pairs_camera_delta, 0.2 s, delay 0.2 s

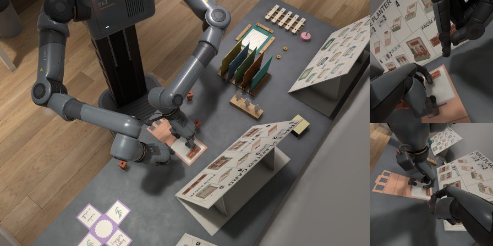R -96 129 1184, -7 48 87, 95 -23 20, 0, tips 35 77 95, 29 108 123, 6 40 64, -13 38 60. L -6 69 1296, -1 49 87, -84 -47 26, 16, tips 17 -23 108, 26 -69 109, 6 -44 74, -13 -40 66. Camera 1195, 0 -47 -88

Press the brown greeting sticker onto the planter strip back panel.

R: position x=+59 y=-8 z=+47 rotation rx=-0.2 ry=+0.2 rz=-0.1 thumb thumb_x=+0 thumb_y=+0 thumb_z=+0 index index_x=+0 index_y=+3 index_z=-2 middle middle_x=+0 middle_y=+0 middle_z=+0 ring ring_x=+0 ring_y=+0 ring_z=+0 | L: position x=-67 y=-59 z=+29 rotation rx=-0.4 ry=-3.0 rz=+1.2 thumb thumb_x=+0 thumb_y=+0 thumb_z=+0 index index_x=+0 index_y=+0 index_z=+0 middle middle_x=+0 middle_y=+0 middle_z=+0 ring ring_x=+0 ring_y=+0 ring_z=+0
